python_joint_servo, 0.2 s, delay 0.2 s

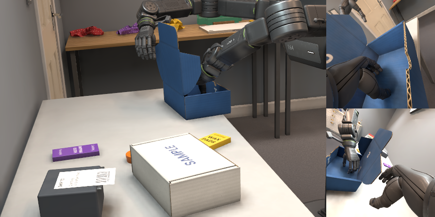R joints 100 60 -99 79 139 -60 -50, 567 -261 954, -2 30 -96, 51 83 24, 52, tips 12 7 104, 17 72 105, 3 72 105, -10 73 102, -23 72 91. L joints 100 20 -118 104 56 -30 54, 492 -69 818, 6 -9 -99, -57 81 -11, 48, tips 12 -9 104, 17 -70 105, 3 -70 105, -11 -70 102, -23 -72 91. Torso joints 609. Base. Camera 1042 1357 1270, -28 -91 -29, -95 32 -7
right.servo_j([1.737, 1.050, -1.726, 1.375, 2.427, -1.046, -0.877])
right.gripper.move(0.052)
right.move_thumb(0.012, 0.007, 0.104)
right.move_index(0.017, 0.072, 0.105)
right.move_middle(0.003, 0.072, 0.105)
right.move_ring(-0.010, 0.073, 0.102)
right.move_little(-0.023, 0.072, 0.091)
left.servo_j([1.744, 0.345, -2.052, 1.815, 0.978, -0.516, 0.940])
left.gripper.move(0.048)
left.move_thumb(0.012, -0.009, 0.104)
left.move_index(0.017, -0.070, 0.105)
left.move_middle(0.003, -0.070, 0.105)
left.move_ring(-0.011, -0.070, 0.102)
left.move_little(-0.023, -0.072, 0.091)
torso.move(0.609)
base.move(0.000, 0.000, 0.000)

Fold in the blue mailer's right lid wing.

right.servo_j([1.750, 1.142, -1.741, 1.529, 2.375, -0.967, -0.795])
right.gripper.move(0.053)
right.move_thumb(0.012, 0.006, 0.104)
left.servo_j([1.717, 0.352, -2.045, 1.813, 0.931, -0.514, 0.960])
left.gripper.move(0.049)
left.move_thumb(0.014, -0.008, 0.105)
